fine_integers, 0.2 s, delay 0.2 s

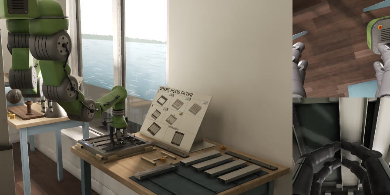R 480 73 27, -1 0 -100, -9 100 1, 0, tips 18 -7 146, 18 7 146, -18 7 146, -18 -7 146. L 270 553 148, 0 0 -100, -23 -97 0, 126, tips 18 74 147, 18 -74 147, -18 -74 147, -18 74 147. Base. Camera -323 -1514 626, 51 84 -20, 85 -52 0
47994,7277,2744,1380,-31318,-83,0,1842,-695,14596,1842,695,14639,-1842,720,14608,-1842,-684,14581,26971,55262,14813,-31199,3644,-15,12610,1844,7399,14658,1842,-7408,14654,-1842,-7407,14654,-1842,7406,14655,0,0,0

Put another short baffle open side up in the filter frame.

48009,7288,3117,1391,-31317,-85,587,1842,-1349,14541,1842,1409,14596,-1842,1419,14567,-1842,-1387,14530,26960,55249,14822,-31202,3643,-17,12610,1843,7402,14656,1842,-7409,14653,-1842,-7409,14653,-1842,7409,14653,1,14,1
